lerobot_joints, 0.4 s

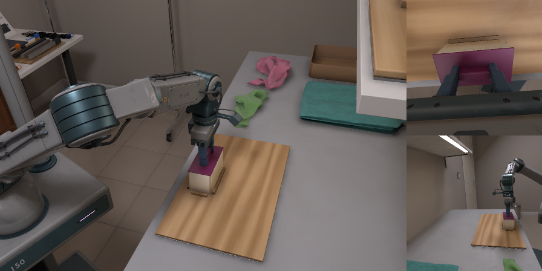R joints -13 55 72 98 -55 70 -103, 337 446 101, 0 0 -100, 38 -92 0, 49. Torso joints 480. Camera 877 -156 761, -55 60 -59, 76 65 -4
{"j1.pos": -13.2, "j2.pos": 54.7, "j3.pos": 71.8, "j4.pos": 97.9, "j5.pos": -55.3, "j6.pos": 70.4, "j7.pos": -103.2, "grip.pos": 45, "t1.pos": 480.5}

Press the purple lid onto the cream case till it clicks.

{"j1.pos": -13.3, "j2.pos": 55.0, "j3.pos": 71.4, "j4.pos": 98.2, "j5.pos": -55.7, "j6.pos": 69.9, "j7.pos": -102.9, "grip.pos": 67, "t1.pos": 480.6}
